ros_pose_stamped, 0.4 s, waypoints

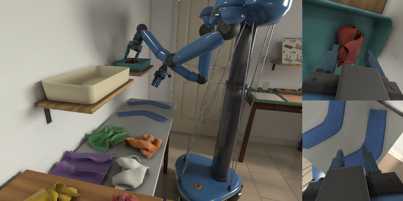R 458 -218 184, 43 31 -85, 57 -82 -1, 44. L 644 -107 410, 40 -7 -92, 91 -14 40, 62. Base. Camera 433 1207 577, 3 -94 -35, -100 -5 2
right_pose: {position: {x: 0.4579, y: -0.2176, z: 0.1840}, orientation: {x: -0.917, y: -0.287, z: -0.263, w: 0.085}}
right_gripper: {position: 0.0435}
left_pose: {position: {x: 0.6444, y: -0.1067, z: 0.4104}, orientation: {x: 0.742, y: 0.638, z: 0.130, w: 0.159}}
left_gripper: {position: 0.0623}
base: {forward: 0.0000, left: 0.0000, turn_left: 0.000}

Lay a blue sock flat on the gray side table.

right_pose: {position: {x: 0.4577, y: -0.2175, z: 0.1841}, orientation: {x: -0.917, y: -0.287, z: -0.263, w: 0.085}}
left_pose: {position: {x: 0.6181, y: -0.0968, z: 0.4467}, orientation: {x: 0.729, y: 0.631, z: 0.153, w: 0.216}}
left_gripper: {position: 0.0653}
base: {forward: 0.0000, left: -0.0001, turn_left: 0.000}
